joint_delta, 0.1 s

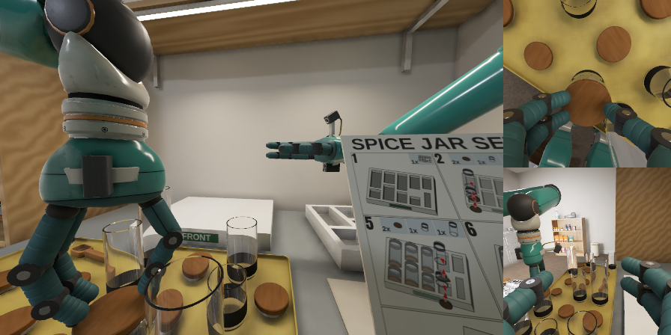R joints 120 76 -122 94 38 64 138, 522 -119 246, 1 100 1, 100 -1 0, 72, tips 0 -45 145, 12 44 147, -12 44 147. L joints 119 59 -90 130 -86 75 23, 365 98 104, 0 2 -100, 30 -95 -2, 35, tips 0 26 146, 12 -26 147, -12 -26 147. Torso joints 395. Base. Camera 188 -13 237, 99 -14 -8, -14 -99 0

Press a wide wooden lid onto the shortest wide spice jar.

R500500500500500500500501t500499500i500500500m500500500 L500500500500500500500493t500495499i500505499m500504499 B500500500
